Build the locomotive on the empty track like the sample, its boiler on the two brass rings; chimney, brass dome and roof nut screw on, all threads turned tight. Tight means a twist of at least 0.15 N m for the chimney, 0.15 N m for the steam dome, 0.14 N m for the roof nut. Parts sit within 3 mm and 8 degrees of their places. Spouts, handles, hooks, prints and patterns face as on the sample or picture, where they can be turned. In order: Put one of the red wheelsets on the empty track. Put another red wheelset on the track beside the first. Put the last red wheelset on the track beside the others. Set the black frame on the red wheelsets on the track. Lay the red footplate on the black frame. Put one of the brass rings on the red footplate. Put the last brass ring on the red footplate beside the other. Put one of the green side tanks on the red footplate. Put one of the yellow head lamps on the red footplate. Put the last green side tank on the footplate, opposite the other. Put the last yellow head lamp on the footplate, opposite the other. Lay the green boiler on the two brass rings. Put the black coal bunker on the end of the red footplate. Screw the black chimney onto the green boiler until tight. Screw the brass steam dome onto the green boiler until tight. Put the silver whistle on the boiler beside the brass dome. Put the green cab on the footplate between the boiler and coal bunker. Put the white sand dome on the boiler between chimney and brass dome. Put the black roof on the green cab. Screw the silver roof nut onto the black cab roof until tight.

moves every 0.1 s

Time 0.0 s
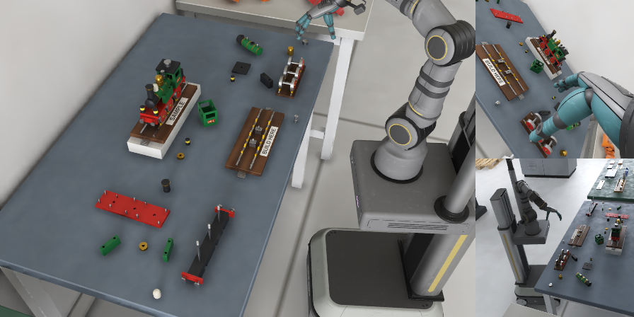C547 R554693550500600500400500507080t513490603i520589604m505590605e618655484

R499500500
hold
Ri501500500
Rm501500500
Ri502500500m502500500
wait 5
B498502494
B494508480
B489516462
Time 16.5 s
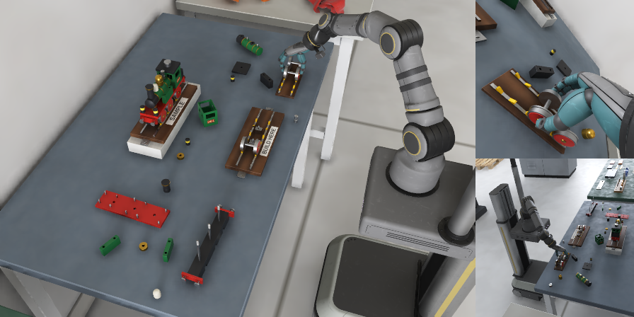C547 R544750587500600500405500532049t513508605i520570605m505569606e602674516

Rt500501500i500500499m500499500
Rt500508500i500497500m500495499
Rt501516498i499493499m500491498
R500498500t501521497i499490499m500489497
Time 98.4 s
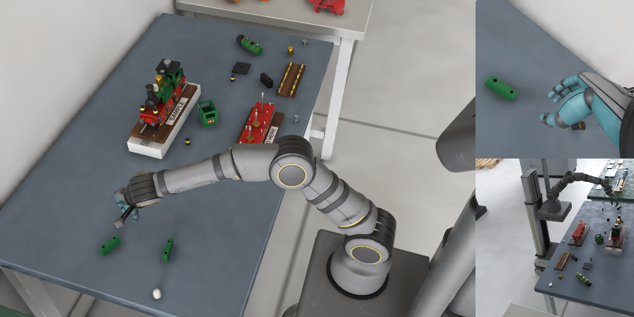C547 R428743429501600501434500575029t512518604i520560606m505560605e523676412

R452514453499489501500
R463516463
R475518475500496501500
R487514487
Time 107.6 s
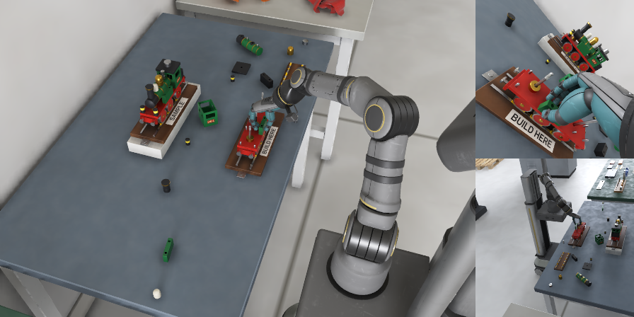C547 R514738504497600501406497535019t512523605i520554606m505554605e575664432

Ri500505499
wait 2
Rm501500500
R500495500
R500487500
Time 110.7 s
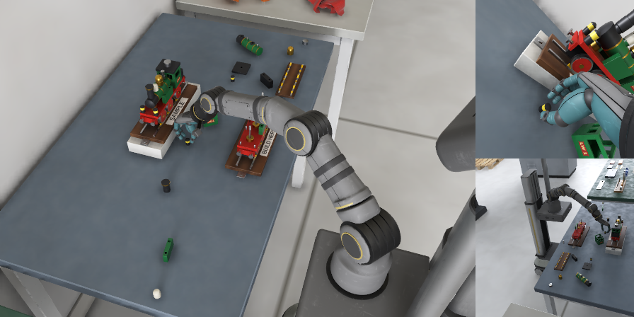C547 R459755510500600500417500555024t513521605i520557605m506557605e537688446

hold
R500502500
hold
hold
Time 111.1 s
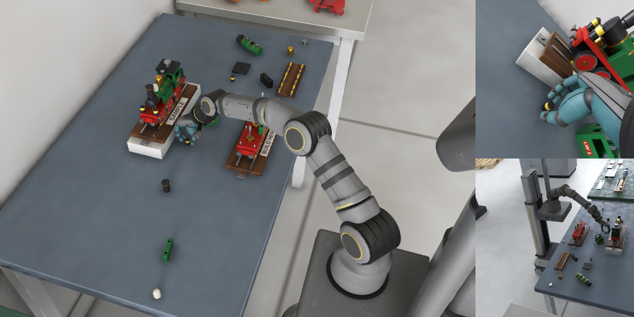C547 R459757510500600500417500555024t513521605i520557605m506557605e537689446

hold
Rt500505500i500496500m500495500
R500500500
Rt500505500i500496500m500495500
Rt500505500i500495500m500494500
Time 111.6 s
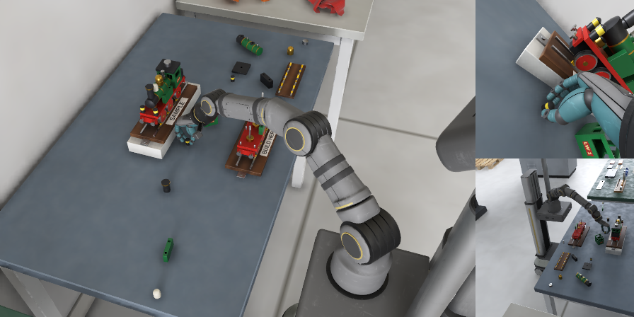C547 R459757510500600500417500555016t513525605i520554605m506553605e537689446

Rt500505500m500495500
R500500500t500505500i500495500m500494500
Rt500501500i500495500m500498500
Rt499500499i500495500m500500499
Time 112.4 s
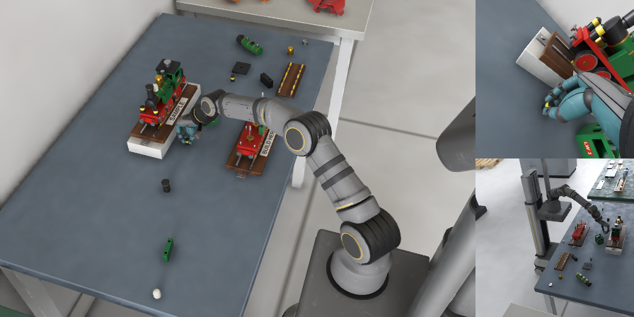C547 R459757510500600500417500555006t513529604i520548605m505548606e537689446

R502489499m500495498
R506479497t500508498
R521469491500495500500
R536464485500490500500
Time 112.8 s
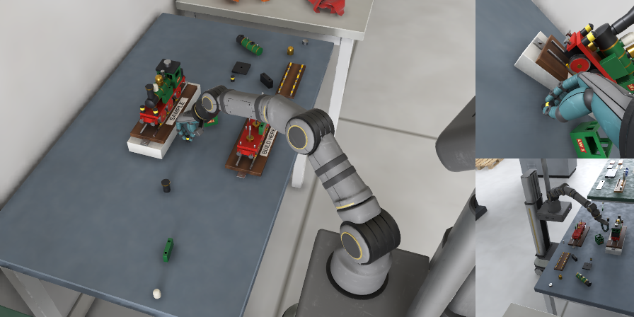C547 R461752509500600500416500554005t513530604i520548605m505548606e539685445

R549461480500484500500
R555459477500481500500t500509497i499496499e557462489
R558459475500479500500t501510497m500494497
R559459474500478499500t501511496i499495498
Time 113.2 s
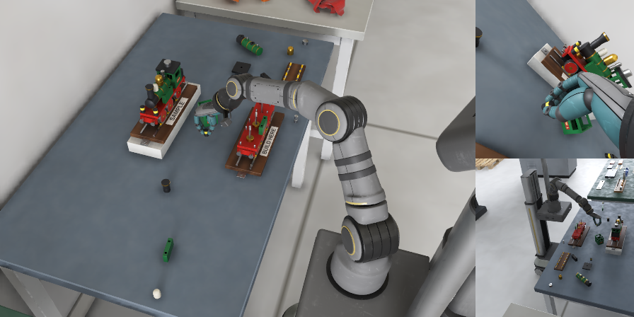C547 R477740503500600501408499539005t513530604i520548605m506548606e555672442

R559459474500478499500m499493497
R559460474499478499500
R559465475499480500500
R557473475499482500500
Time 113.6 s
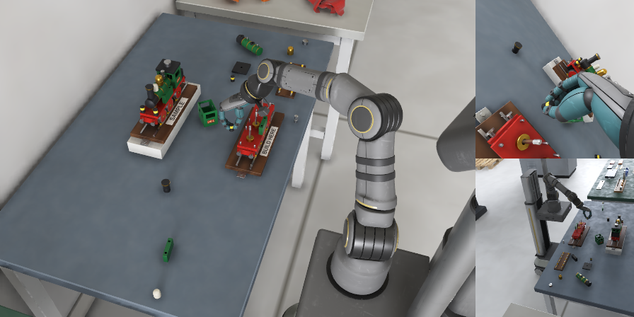C547 R495727495500600501401500516004t514530604i520548605m505547606e569664433

R547496479499487500500
R535518484
R520531491
R510533496t499507498i499496499m500496498
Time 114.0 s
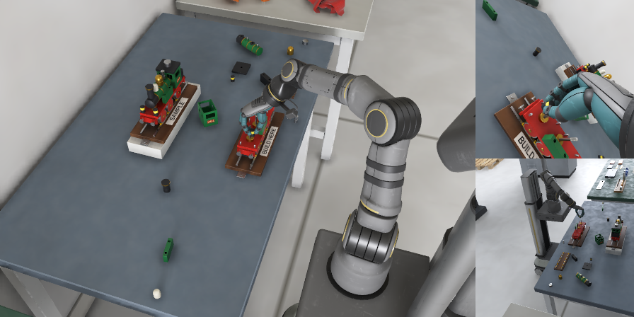C547 R508729489500600501400500505004t514530604i520548605m505547606e574661427

R503523499
hold
R500505500
hold
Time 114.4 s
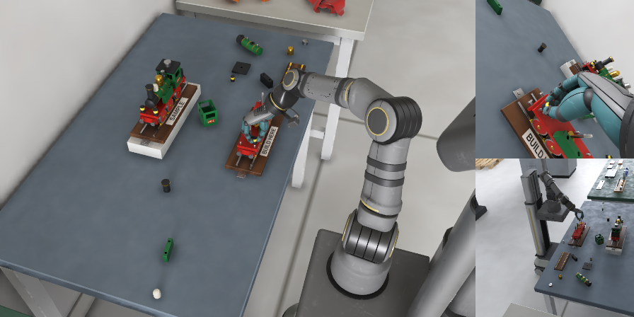C547 R509735489500600500400500505005t513530604i520548605m505547606e575662429

hold
hold
R499502500502500500500
R499504500504500500500
R499505500
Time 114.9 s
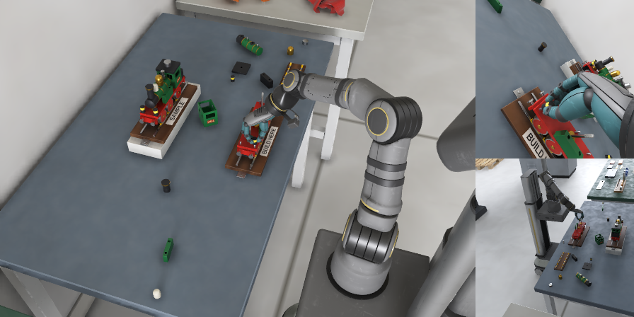C547 R509736489500600502400500505005t513530604i520548605m505547606e575662428

R500505500
R500506500
R500506500
R500507500
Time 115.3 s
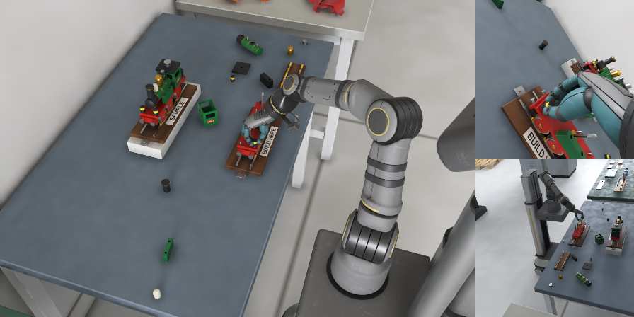C547 R509737489500600504400500505005t513530604i520548605m505547606e575662428

R500507501
hold
hold
R499501500
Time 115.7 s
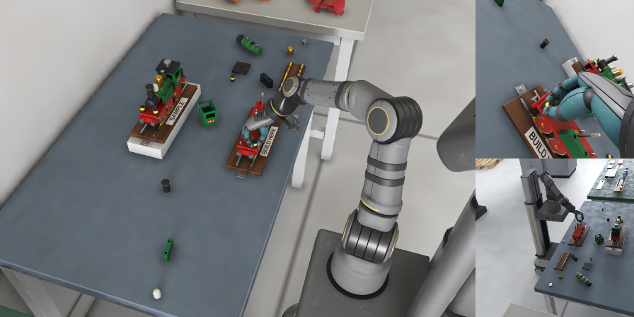C547 R509739489500600504400500505005t513530604i520548605m505547606e575662429

hold
hold
Rt499504499i500498499m500498499
Rt500501500i500501500m500500501
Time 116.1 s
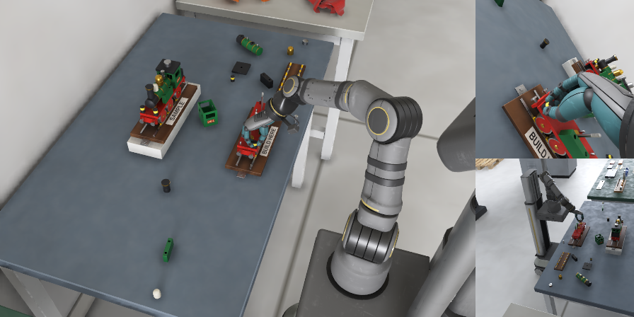C547 R509739489500600504400500505005t513529605i520548605m505547605e575662429

Rt500499500m500501500
R500500500t500499500i500502500m500502500
Rt500498499i500502500m500503499
Rt500497500i500503500m500503500
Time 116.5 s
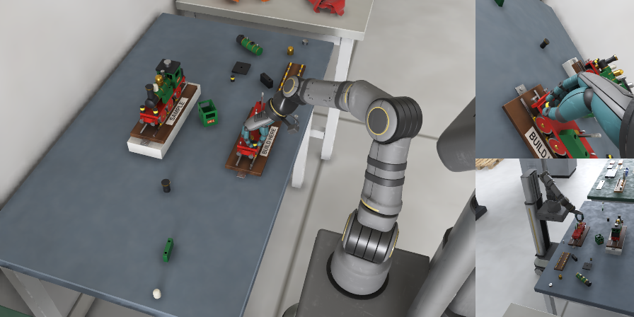C547 R509739489500600504400500505009t513528605i520550605m505549606e575662429

Rt500494500i500507500m500508500
Rt500495500i500505500m500506500
Rt500497500
hold
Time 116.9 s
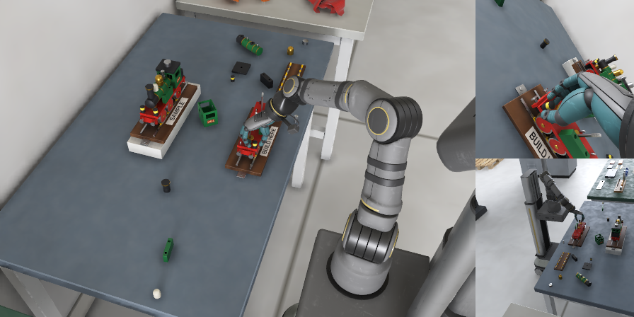C547 R509739489500600504400500505020t513523604i520556605m505556605e575662429

R499495500m501500500
R499486500
R495481494
R486480482
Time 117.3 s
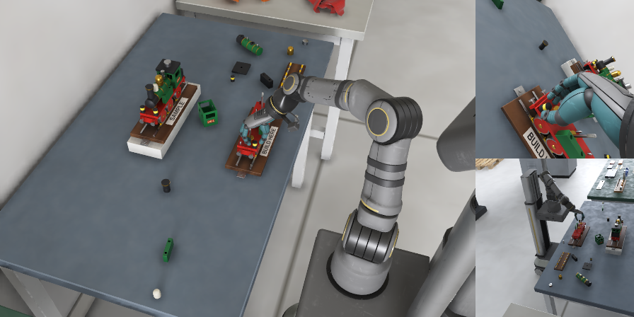C547 R509736489500600504400500505021t513522605i520556605m506556605e575661427

R476487468500501500500
R467497456500502500500
R463505449499503500500
R460509445499503500500
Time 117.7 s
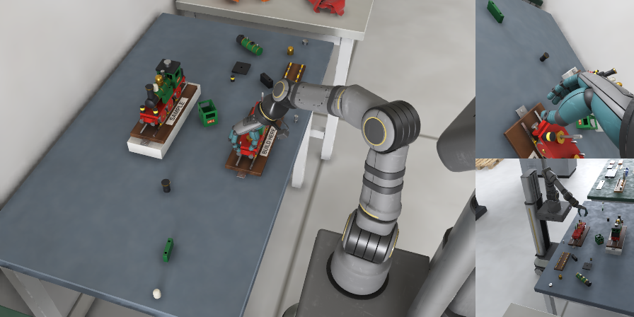C547 R500734477500600504400500507021t513522605i520556605m506556605e570658419

R460511444499503500500
R459511444
R459512444499503500500
R459511444
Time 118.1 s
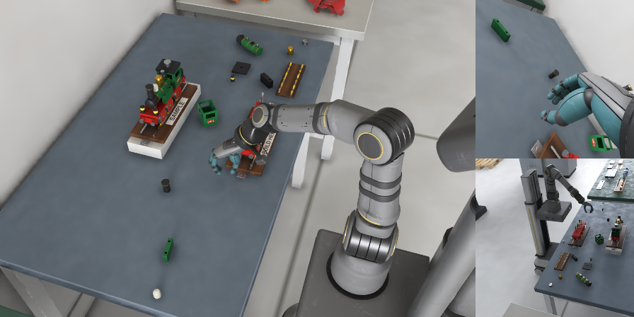C547 R488737459500600503400500510021t513522605i520556605m506556605e565656411

R459511444499503500500
R460511444
R459511444499503501500
R459511443498503501500
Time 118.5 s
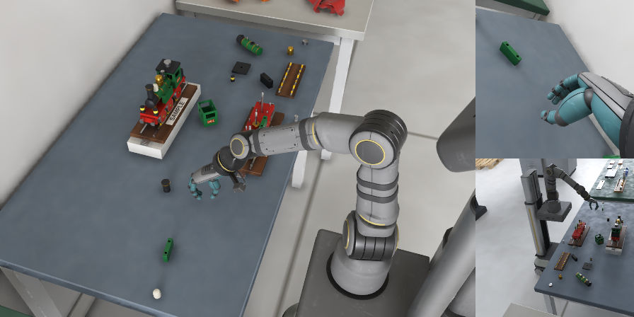C547 R475741442501600502401501513021t513522605i520556605m506556605e562656409

R458511443498503501500
R458511443498503501500
R458511443
R459511443499502501500
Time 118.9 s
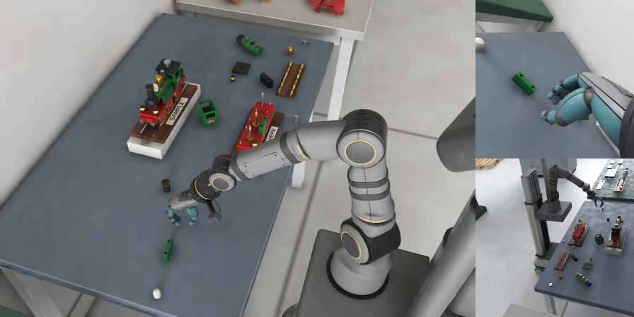C547 R464744426500600501401500516021t513522605i520556605m506556605e554657411

R465512451
R475515464500501500500
R485514478
R493510490
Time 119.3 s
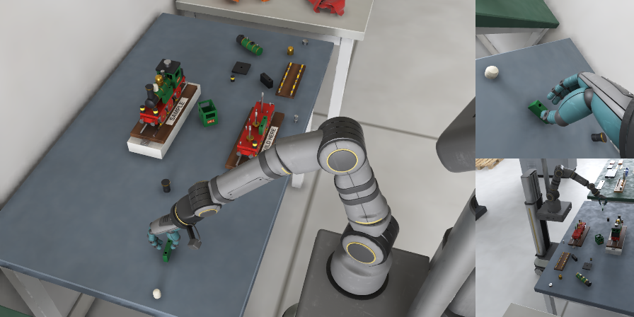C547 R453748412500600500402500517021t513522605i520556605m506556605e545660409

hold
hold
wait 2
R500500500
R500501500
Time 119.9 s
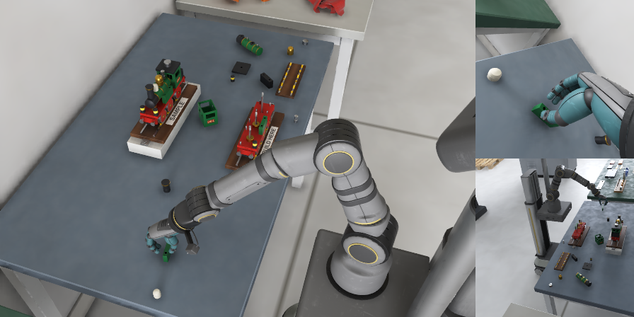C547 R452750410500600500402500517021t513522605i520556605m506556605e544660408

R501506500
R501513501
R501515501
R500514501
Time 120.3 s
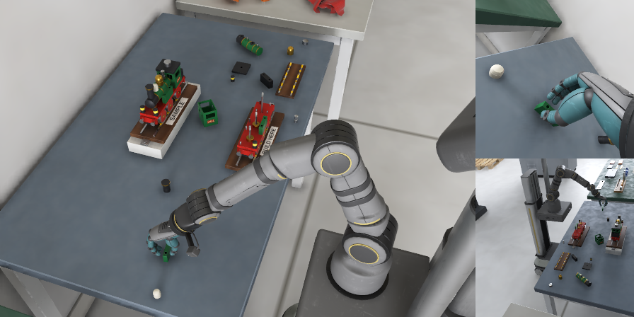C547 R452753410500600500402500518021t513522605i520556605m506556605e543661408

R500509501
hold
hold
hold
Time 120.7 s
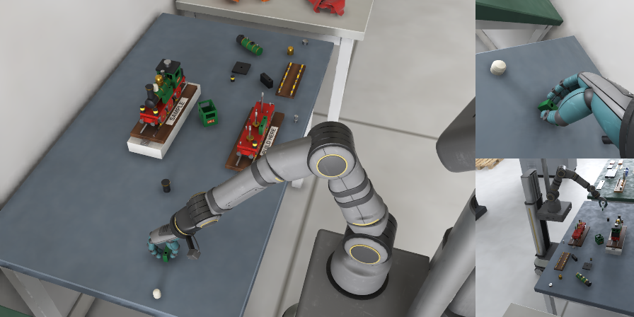C547 R452756410500600500402500517021t513522605i520556605m506556605e541662408

hold
R500501501t500505500i500496500m500495500
hold
Rt500505500i500496500m500495500
Rt500505500i500496500m500494500
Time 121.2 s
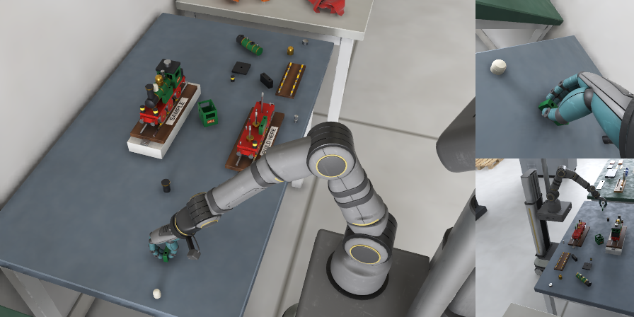C547 R452756410500600500402500517011t513527605i520552605m506551605e541662408

Rt500505500i500496500m500495500
Rt500503500i500496500m500499500
Rt500502499i499500500m499498499
Rt500508497i499498499m499495498
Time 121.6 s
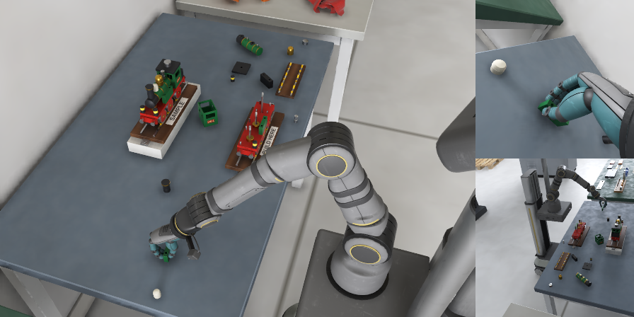C547 R452756410500600500402500517009t513528605i520550605m505549606e541662408

Rt501515495i499495498m499492497
R500498500t502518494i499492497m500491496
R500490500
R500478500t501516494
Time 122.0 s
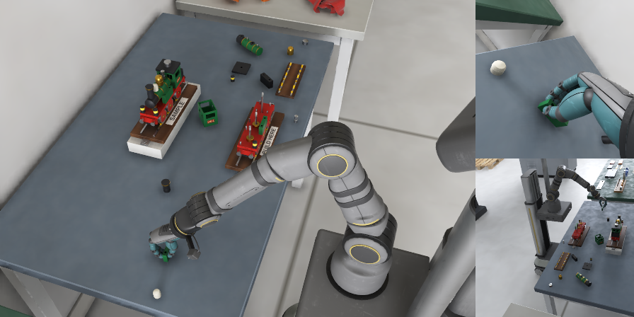C547 R452755410500600500402500518006t513530605i520549605m506548606e541662408

R500462501
R500450501
R500451501
R500460500
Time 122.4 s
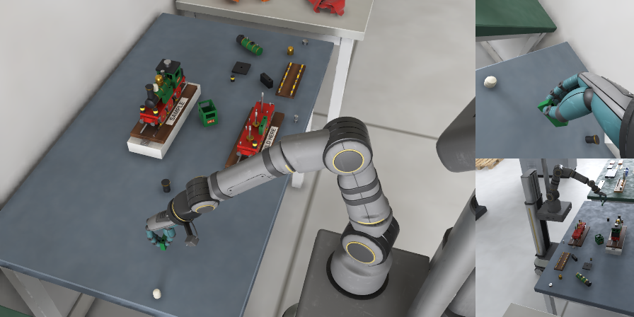C547 R452740410500600500402500518006t513530604i520549605m506548606e548659408

R500475500
R500487500
hold
hold
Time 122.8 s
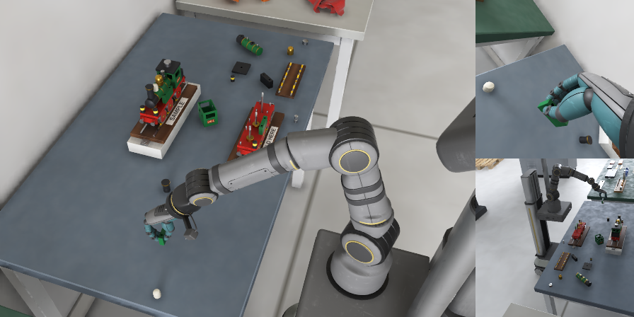C547 R452736410500600500402500517006t513530604i520549605m506548606e551658407

hold
hold
hold
R500500501
R500500502
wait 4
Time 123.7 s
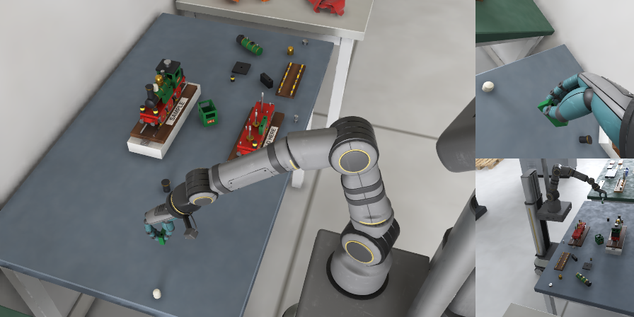C547 R452736410500600500402500517006t513530604i520549605m506548606e550658407

B500497500
B501491500
B501483500
B501477500
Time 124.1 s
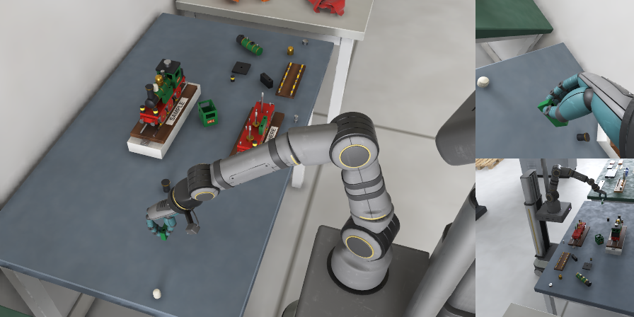C547 R453736413500600500402500517006t513530604i520549605m506548606e551658411

B502470501
B502464501
B503458501
B503453500
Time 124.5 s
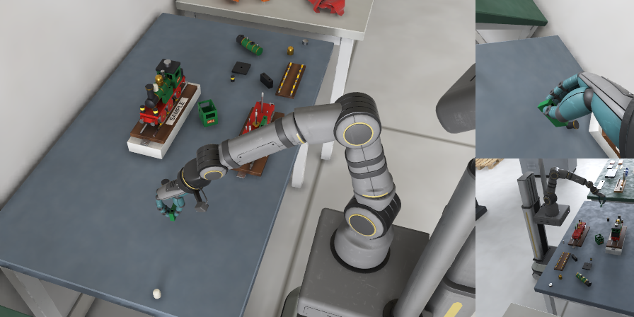C547 R458736430500600500401500517006t513530604i520549605m506548606e555658424

B503448500
B503443501
B504439501
B504435501
